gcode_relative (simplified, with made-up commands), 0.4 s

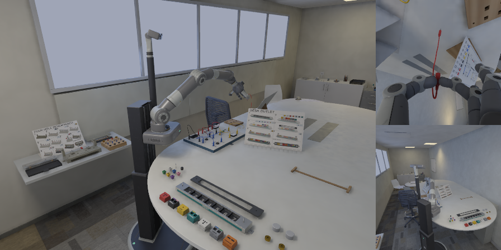R 625 653 304, 61 29 -74, -44 90 0, 4, tips 0 -16 159, 30 94 176, 0 11 161, -30 94 177. Base. Camera 686 -1408 798, -27 90 -35, 96 28 -2

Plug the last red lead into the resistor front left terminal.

G91 G1 X3.9 Y2.9 Z-8.2 A0.1 B-0.3 C-0.1 S0.0
M100 (thumb) 0.0 -8.1 5.0
M100 (index) 0.0 -2.9 0.9
M100 (middle) 0.0 11.9 10.0
M100 (ring) 0.0 -2.4 1.6
